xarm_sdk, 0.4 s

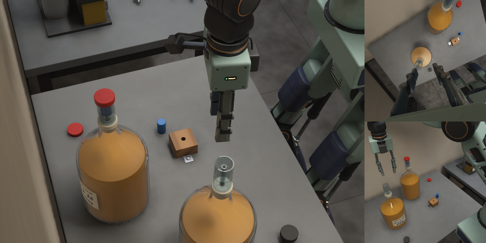R 482 332 461, 0 1 -100, -16 -99 -1, 50. Base. Camera 735 969 1286, -17 -61 -77, -97 26 1
arm.set_servo_cartesian([482.0, 332.3, 460.9, -179.5, 0.1, -9.0])
arm.set_gripper_position(307)
base.move(0.0, 0.0, 0.0)

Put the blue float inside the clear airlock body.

arm.set_servo_cartesian([488.1, 258.1, 407.9, -179.3, 0.2, -14.7])
arm.set_gripper_position(305)
base.move(0.1, 0.1, 0.0)
